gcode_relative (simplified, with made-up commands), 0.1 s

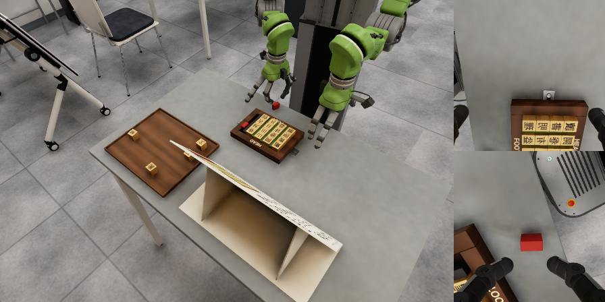R 293 -71 58, 0 0 -100, -87 49 0, 126, tips 18 -102 130, 18 104 128, -18 25 147, -18 -24 147. L 428 164 140, 0 0 -100, 99 -16 0, 126, tips 18 99 131, 18 -103 128, -18 -68 147, -18 67 146. Base. Camera 1083 268 782, -52 -37 -77, -52 85 -6

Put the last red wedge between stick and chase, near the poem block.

T1 G91 G1 X-0.7 Y-0.6 Z-8.9
T1 M100 (thumb) 0.0 -1.1 -1.2
